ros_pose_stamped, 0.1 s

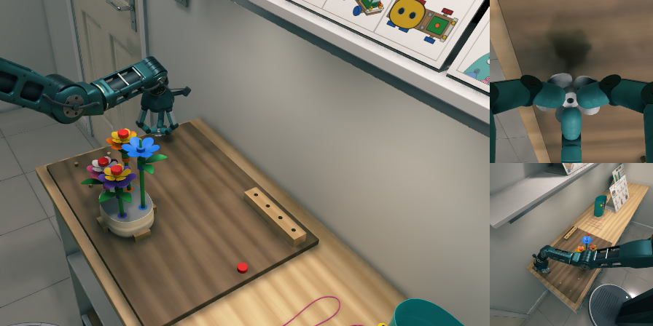R 620 213 853, 0 0 -100, -59 -81 0, 12, tips 0 -15 136, 12 7 136, -12 7 136. Base. Camera 119 -850 1634, 49 62 -61, 82 -58 7
pose: {position: {x: 0.6198, y: 0.2130, z: 0.8532}, orientation: {x: -0.951, y: 0.308, z: 0.002, w: 0.001}}
gripper: {position: 0.0121}
thumb: {thumb_x: 0.0000, thumb_y: -0.0150, thumb_z: 0.1362}
index: {index_x: 0.0122, index_y: 0.0070, index_z: 0.1360}
middle: {middle_x: -0.0121, middle_y: 0.0070, middle_z: 0.1362}
base: {forward: 0.0000, left: 0.0000, turn_left: 0.000}

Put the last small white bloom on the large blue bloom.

pose: {position: {x: 0.6198, y: 0.2130, z: 0.8601}, orientation: {x: -0.951, y: 0.308, z: 0.002, w: 0.001}}
gripper: {position: 0.0000}
thumb: {thumb_x: 0.0000, thumb_y: -0.0080, thumb_z: 0.1312}
index: {index_x: 0.0022, index_y: 0.0015, index_z: 0.1285}
middle: {middle_x: -0.0021, middle_y: 0.0015, middle_z: 0.1287}
